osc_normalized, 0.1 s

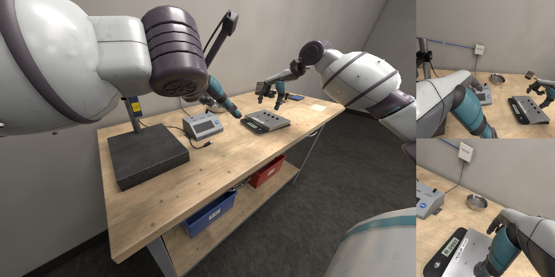R 623 -703 119, 1 9 -100, 99 -14 -1, 55, tips 22 7 153, 21 112 155, 9 54 93. L 561 -325 208, -3 -72 -69, -100 5 -1, 85, tips 22 14 152, 21 -129 153, 9 -54 93. Camera 247 -52 360, 67 -49 -55, -59 -81 0

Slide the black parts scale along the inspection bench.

[0.028, 0.147, -0.015, -0.019, 0.007, -0.034, 0.31, 0.000, 0.014, 0.000, 0.000, -0.019, 0.000, 0.000, 0.000, 0.000, -0.031, 0.128, 0.026, 0.018, 0.001, 0.002, -0.43, 0.000, 0.000, 0.000, 0.000, 0.000, 0.000, 0.000, 0.000, 0.000]
